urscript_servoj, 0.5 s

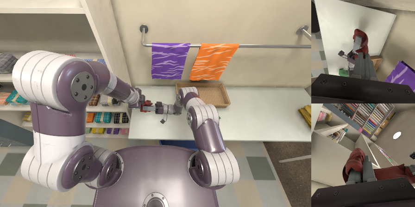R joints -7 82 21 67 -83 -96 53, 440 76 155, 0 99 13, -73 -9 68, 8. L joints -15 -3 34 122 64 3 -140, 398 84 291, 40 -17 -90, 91 -1 41, 4. Torso joints 816. Base. Head 0 57. Camera 12 0 878, 54 0 -84, 0 -100 0
servoj([-0.1143, 1.4380, 0.3727, 1.1681, -1.4399, -1.6785, 0.9192]) # right
rq_move(233) # right
servoj([-0.2698, -0.0600, 0.5872, 2.1379, 1.1100, 0.0602, -2.4409]) # left
rq_move(245) # left
set_torso([0.816])
set_base([0.000, 0.000, 0.0000])
set_head([0.0017, 1.0014])

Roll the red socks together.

servoj([-0.1150, 1.4631, 0.3142, 1.2096, -1.4427, -1.6793, 1.5148]) # right
rq_move(239) # right
servoj([-0.3290, 0.1955, 0.3383, 2.2656, 1.0838, -0.0041, -2.3545]) # left
rq_move(242) # left
set_base([0.000, 0.000, -0.0001])
